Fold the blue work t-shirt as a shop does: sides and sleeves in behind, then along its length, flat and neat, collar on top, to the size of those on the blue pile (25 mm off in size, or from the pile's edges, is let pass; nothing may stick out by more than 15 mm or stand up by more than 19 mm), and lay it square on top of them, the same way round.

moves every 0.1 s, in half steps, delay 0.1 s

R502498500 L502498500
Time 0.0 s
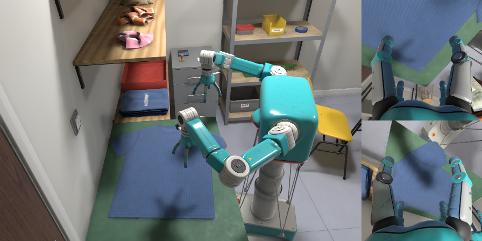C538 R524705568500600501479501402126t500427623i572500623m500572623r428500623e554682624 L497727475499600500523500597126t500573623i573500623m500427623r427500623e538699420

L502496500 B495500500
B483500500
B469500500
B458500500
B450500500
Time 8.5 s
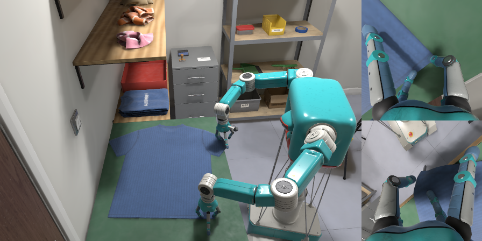C538 R552778558514599500401514495036t500475623i592500612m500524623r408500612e589714613 L516779429500600499600500496036t500525623i594500611m500476623r406500611e583714405

R500500500502498502500
hold
R502500498
R502502500
hold
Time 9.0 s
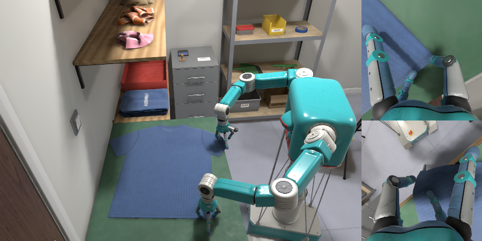C538 R552779558513599501401513494036t500475623i592500612m500524623r408500612e589715613 L516779429500600499600500496036t500525623i594500611m500476623r406500611e583714405

R502500500
R502500500
R502502500
hold
R500500498
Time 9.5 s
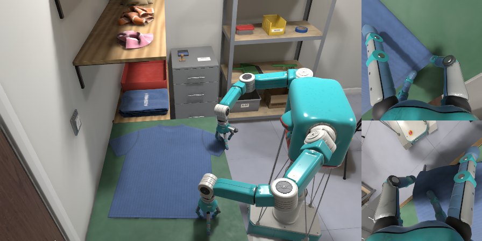C538 R552781558513599501401513494036t500475623i592500612m500524623r408500612e589715613 L516779429500600499600500496036t500525623i594500611m500476623r406500611e583714405

R500500498
R502502500
R502502500
R502496500m500501501
hold
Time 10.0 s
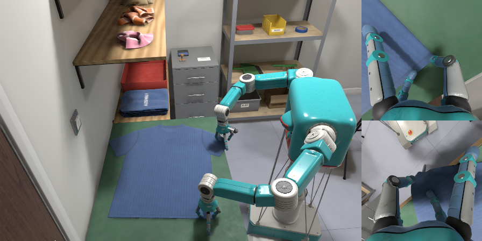C538 R551781558513599501401513494035t500475623i592500612m500524622r408500612e589716613 L516779429500600499600500496036t500525623i594500611m500476623r406500611e583714405

Rm500502501
R502498500m500502501
hold
hold
R498498500
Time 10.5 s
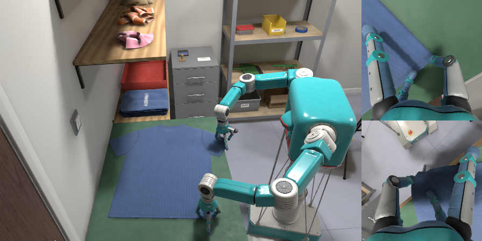C538 R552781558513599501401513494035t500475623i592500612m500524623r408500612e589716613 L516779429500600499600500496036t500525623i594500611m500476623r406500611e583714405

R494498500
R488498498m500503502
R482498497m500504502
R480496499m500505502
R480498499
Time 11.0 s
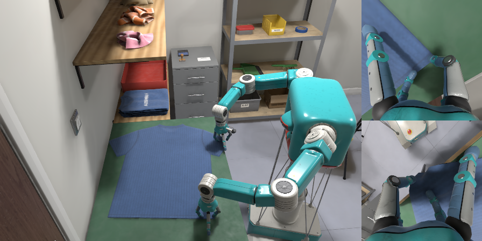C538 R548781558513599501401513494033t500475623i592500612m500522623r408500612e589716610 L516779429500600499600500496036t500525623i594500611m500476623r406500611e583714405

R478498497m500506502
R478498499
R478498499m500506502
R476498499m500507501
R476498497
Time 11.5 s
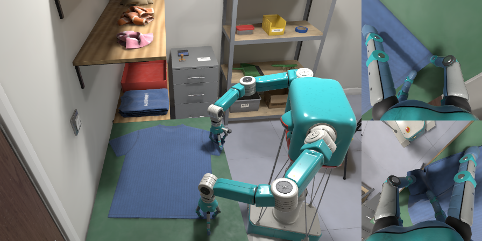C538 R542781558513599501401513494034t500475623i592500612m500523623r408500612e588716605 L516779429500600499600500496036t500525623i594500611m500476623r406500611e583714405

R478498497
R478498497m500507502
R478498499
R480498499
R484498499
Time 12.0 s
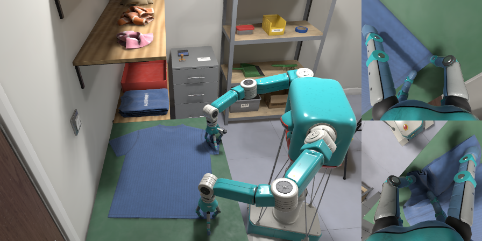C538 R535781557513599501401513494036t500475623i592500612m500525623r408500612e588716596 L516779429500600499600500496036t500525623i594500611m500476623r406500611e583714405

R486498499
R490498500
hold
R500498500
Rm500506502
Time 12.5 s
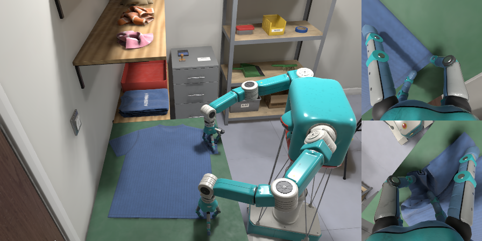C538 R532781557513599501401513494036t500475623i592500612m500525623r408500612e588716590 L516779429500600499600500496036t500525623i594500611m500476623r406500611e583714405

hold
Rt500503500m500499501 Lt500496500i503500498m500504500r497500497
R502494500t500503499m500496499 L502498500t500493497i502500498m500509497r498500498
R502490500500500502500t500511496i502500499m500483493r498500499 L504498500t500497500i502500498m500503500r497500497
R504488500500500504500t500502500i504500497m500496499r496500497 L506496500t500494498i500500499m500507497r498500498
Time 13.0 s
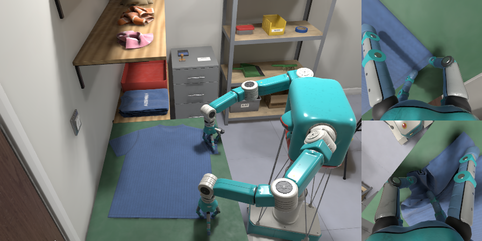C538 R532781557513599501401513494031t500478622i592500612m500522623r408500612e588716590 L516780429500600499600500496026t500520622i595500610m500481622r407500611e583714405

R506488500500502506500t500509497i502500498m500486494r498500498 L506496500t500491496i495500504m500512494r501500500
R510490500500502508500t500497502i503500498m500506503r497500498 Lt500488494m500516492r503500503
R512494502500500510500t500503499i501500499m500495499r499500499 L502498500t500505502i502500498m500494503r498500498
R514496505500500510500t500495503i503500498m500508504r497500498 L502498500
R514498503500500508500 Lr495500496
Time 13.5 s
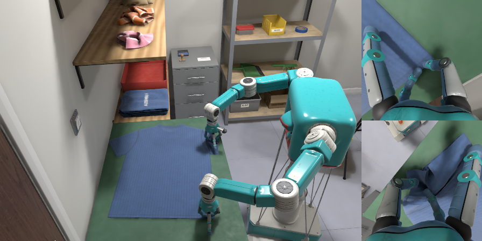C538 R534779557506600501400506495017t500483621i595500610m500514620r405500610e588715599 L516780429500600499600500496013t500515620i593500611m500488619r409500613e583714404

Li502500499r496500496
hold
Lr499500499
R502498500m500501500 L502498500
R502500500 L502500500r498500498
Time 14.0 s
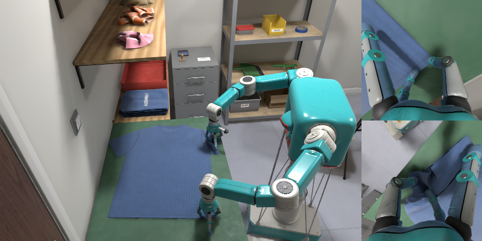C538 R535780558503600501400503495027t500480623i595500610m500520623r405500610e588715603 L517780429500600499600500496027t500521623i596500609m500480623r406500611e583714404

R502502500 Lr497500497
R502502498 L502500500m500498501
R502502498 L502502500r498500498
R502502500 Li500500499
R500502500
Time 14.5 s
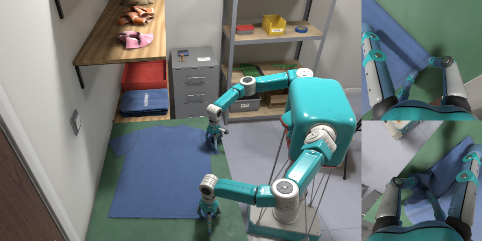C538 R536781558503600501400503495027t500480624i595500610m500521623r405500610e588716603 L517780429500600499600500496027t500521623i596500609m500480622r407500611e583714404

R500502500 Li501500499m500497502
R502502500 Li503500497r498500498
R502502500 Li503500497
R502504500 Li503500497
R502502500m500501501 Lm500496502r498500498
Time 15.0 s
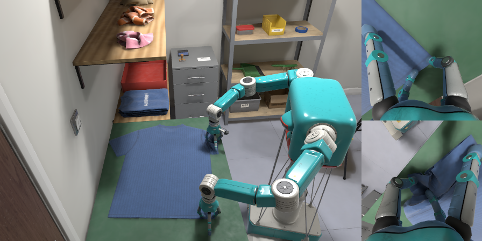C538 R535782558503600501400503495027t500479623i595500610m500520622r405500610e588716603 L517780429500600499600500496027t500521623i594500611m500480623r408500612e583714404

Rt500500499 Lt500500501
Lr498500498
Lr498500498
hold
Lm500496502r497500497
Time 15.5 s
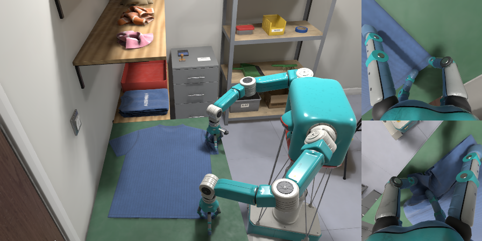C538 R535782558503600501400503495027t500479623i595500610m500520623r405500610e588716603 L517780429500600499600500496027t500520624i594500611m500480623r410500614e584714404

Rt500502499i501500499m500496499r499500499 Lm500495502
R502502500t500506498i499500501m500491497r501500501 Lt500497500i502500498m500498502r494500494
Rt500513494i497500503m500481490r503500503 Lt500494500m500504501
Rt500520489i495500504m500472482r505500504 Lm500505500
Rt500519489i494500505m500475482r506500505 Lt500493500m500506500
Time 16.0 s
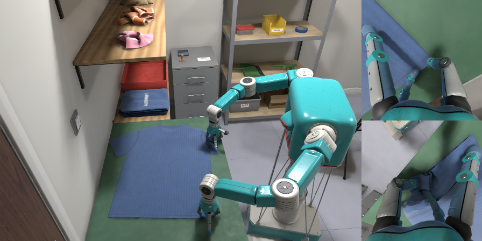C538 R536782558503600501400503495006t500488619i593500611m500508617r407500611e588716603 L516780429500600499600500496022t500517624i594500611m500481624r408500613e584714404

R502500500i495500504m500483489r505500504 Lt500494499m500506499
Ri495500504r505500504 L504502498t500493499m500501499
R500502498t500514491m500482487 Lt500493499
Rt500517490i497500502m500480486r503500502 Lm500499500
Rt500518490 Lt500495500
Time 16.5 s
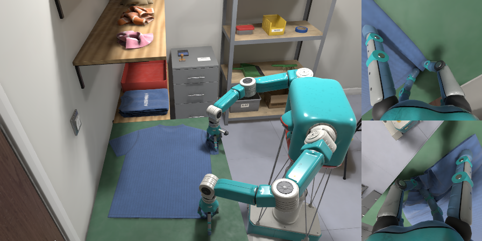C538 R536783558503600501400503495000t500491619i586500617m500503615r414500617e588717603 L517780429500600500600500496011t500508623i593500611m500483623r408500612e583714404

Rt500518489m500479485 Lt500495500
Rt500519488i499500501m500478484r501500501 Lt500494500
Rt500519487i498500501m500477483 L500504500t500494499
R502504500i499500501m500477482 Lt500497498m500504498
R502502500t500520486 Lt500488492i501500499m500519491r498500498
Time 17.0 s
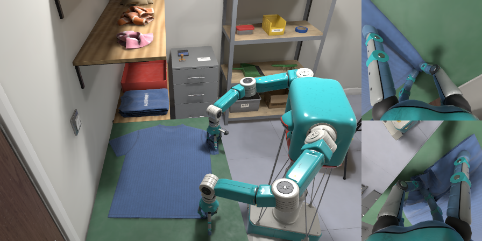C538 R536782558503600501400503495000t500492621i583500619m500504618r416500618e588717603 L517780430500600499600500496005t500502624i593500611m500483623r408500612e583714404

Ri502500498m500476481r499500499 L502502498t500481485i498500501m500530481r501500500
Rr499500499 Lt500478482i496500503m500532476r503500502
Li495500503r504500503
L502500500t500479482i497500502r502500502
L502502500i499500501r501500501
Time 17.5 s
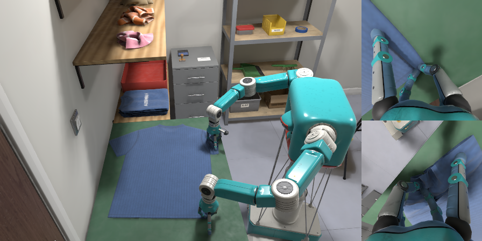C538 R535782558503600501400503495000t500493621i581500620m500504619r419500620e588717603 L517780429500600500600500496000t500499622i586500617m500487621r414500617e583714404

hold
Li501500499m500531477
Lr501500501
hold
L502502498i497500501
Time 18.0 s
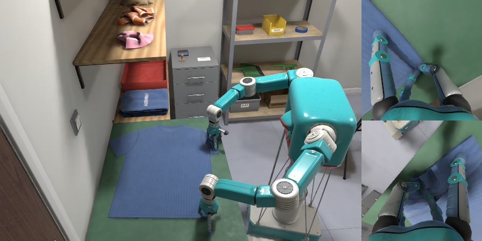C538 R535782558503600501400503495000t500493621i580500620m500504619r419500620e588717603 L517781430500600500600500496000t500499621i584500618m500487621r415500618e583714404

Li496500502
R502502498m500475480 Li495500503
Li495500503
hold
Li498500501
hold
R504496500 L502498500
R508490500500500502500 L502492500i499500500
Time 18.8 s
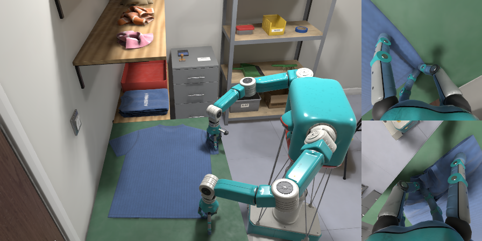C538 R535782558503600501400503495000t500493621i580500620m500504619r419500620e588717603 L517781430500600500600500496000t500499621i578500621m500487621r416500618e583714404

R510482500500500504500 L502486500
R514474501500500504500m500475479 L504480500i498500500
R520476501498498504500t500520485 L504480500i498500501
R524484501 L504486500
R526490503 L504490500
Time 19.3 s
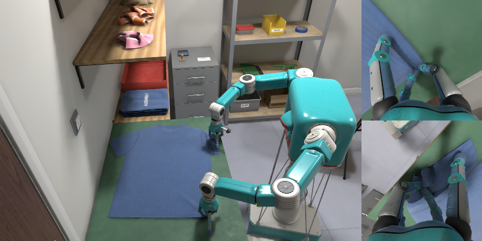C538 R539778558500600500400500494000t500492621i580500620m500504619r419500620e588714608 L517778429500600499600500496000t500499621i576500621m500487621r416500618e584713404

R528492503 L504490498
R532492503
R536494503 L504494498
R536494503 L504494498
R534496503
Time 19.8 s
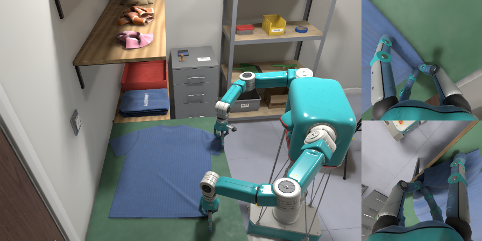C538 R547777559500600500400500494000t500492621i580500620m500504619r419500620e590714616 L517776429500600500600500496000t500499621i575500622m500487621r416500618e584712403

R528496501
R524496503 L504496500
R516496503
R508496500
hold
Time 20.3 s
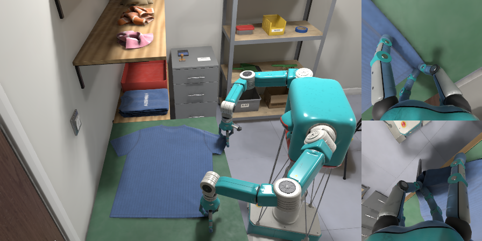C538 R553777559500600500400500494000t500492621i580500620m500504619r419500620e591714620 L518776429500600499600500496000t500499621i575500622m500487621r416500618e585712403

hold
hold
R510496500 L512494500
R520496501 L522496501
R528498503e503494514 L532496499500498500500
R532498503 L540496500
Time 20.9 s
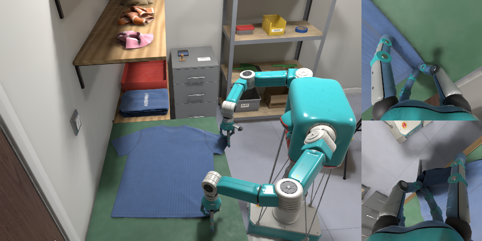C538 R555777559500600500400500494000t500493621i580500620m500504619r419500620e591715621 L520776429500600499600500496000t500499621i575500622m500487621r416500618e586711402

R538498503 L548496500502498500500
R542498504 L552496502502496500500
R542498504 L554496502
R542498504 L552496502500498500500
R542498504 L552496500500496500500
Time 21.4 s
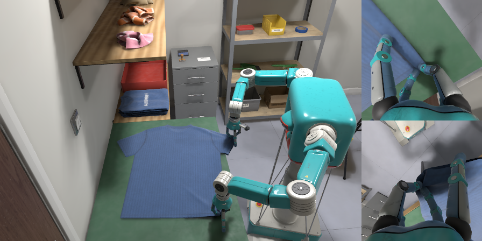C538 R565777560500600500400500494000t500493621i580500620m500504619r419500620e593714626 L533776430500600500600500499000t500499621i575500622m500487621r416500618e594706395

R544496504 L552494500
R544496504502502500500 L552496500500498500500
R542498506 L552496500500498500500
R542498504 L552496502502496500500
R542498504 L552496502
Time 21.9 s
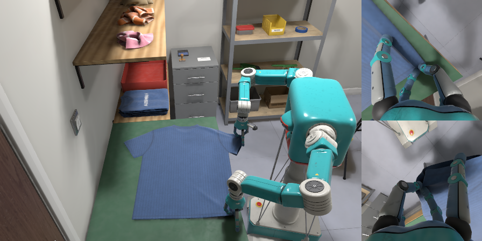C538 R577777561500600501400500495000t500493621i580500620m500504619r419500620e595715630 L547776430500600500600500501000t500499621i575500622m500487621r416500618e603699391

R542498504 L552496500500498500500
R542498504 L552496500500498500500
R538498503 L548496502500496500500
R534498503 L542496502
R528498503 L534496499
